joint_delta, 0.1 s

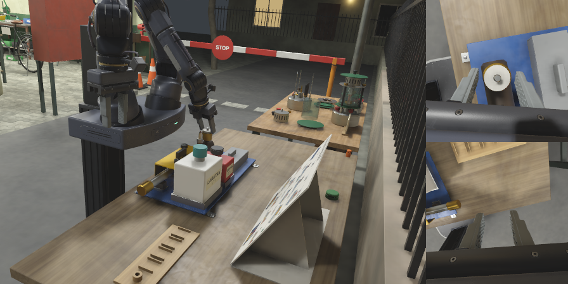R joints -3 18 -56 82 2 72 -41, 352 -539 337, 0 0 -100, -17 -99 0, 36. L joints -82 64 -51 124 16 34 100, 313 85 142, 11 39 -91, 96 -27 0, 53. Torso joints 580. Base. Camera 877 -1170 592, -37 86 -35, 91 41 7

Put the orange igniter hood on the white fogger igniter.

R500499500501500500500500 L486483483500490521500500 B500500500
